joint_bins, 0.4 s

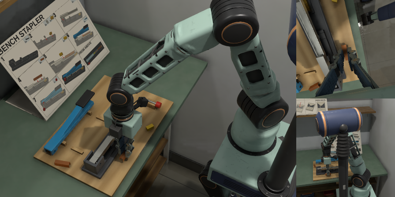R joints -53 19 -23 123 12 39 111, 363 209 905, 1 0 -100, -100 -1 -1, 12. Torso joints 329. Camera -35 766 1909, 33 -58 -74, -87 -49 0

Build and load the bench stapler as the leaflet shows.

145 110 117 116 117 157 109 1 128
